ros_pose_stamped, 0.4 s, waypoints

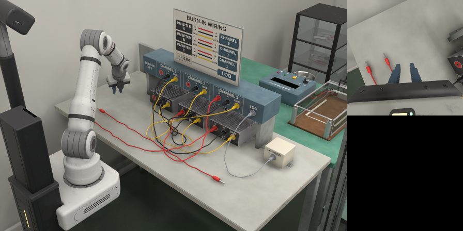R 566 390 128, 17 39 -90, 92 -39 0, 25. Camera -623 -1156 1173, 61 59 -53, 69 -73 -1
pose: {position: {x: 0.5657, y: 0.3900, z: 0.1285}, orientation: {x: -0.812, y: -0.541, z: -0.183, w: 0.122}}
gripper: {position: 0.0248}

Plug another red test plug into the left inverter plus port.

pose: {position: {x: 0.4978, y: 0.4477, z: 0.0540}, orientation: {x: -0.698, y: -0.682, z: -0.154, w: 0.154}}
